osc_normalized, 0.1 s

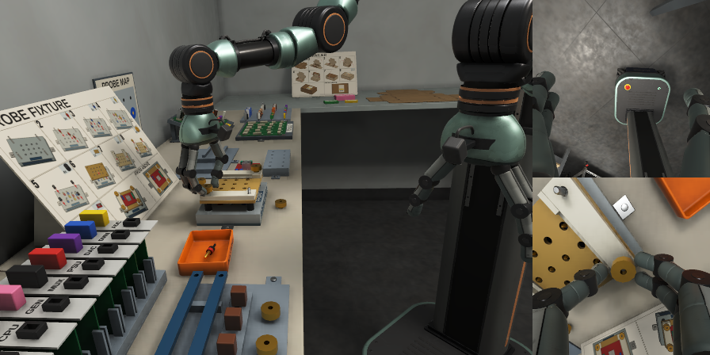R 621 -269 83, 0 0 -100, 97 23 0, 26, tips 0 -22 146, 12 21 147, -12 22 147. L 484 183 114, 0 0 -100, 0 -100 0, 126, tips 0 75 145, 12 -74 147, -12 -74 147. Base. Camera 941 364 348, -56 -75 -35, -79 61 -5

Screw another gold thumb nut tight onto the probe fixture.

[0.004, -0.005, 0.004, 0.001, 0.000, 0.337, 0.59, 0.000, 0.000, 0.000, 0.000, 0.000, 0.000, 0.000, 0.000, 0.000, 0.000, 0.000, 0.000, 0.000, 0.000, 0.000, -1.00, 0.000, 0.000, 0.000, 0.000, 0.000, 0.000, 0.000, 0.000, 0.000, 0.000, 0.000, 0.000]
